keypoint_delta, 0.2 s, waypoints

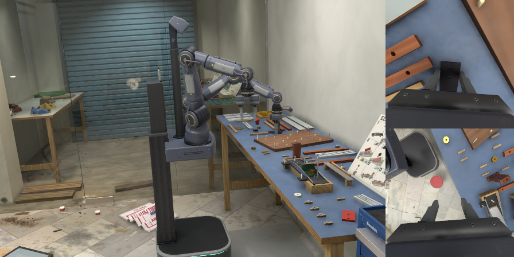R 259 410 1817, 1 100 -1, 97 -1 -24, 55. L 522 626 2347, 0 100 -1, -41 -1 -91, 47. Base. Camera 1499, -1 24 97, 100 6 0

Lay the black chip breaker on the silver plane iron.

R500500500500500499500500500 L468405490505500511497499493 B500500500
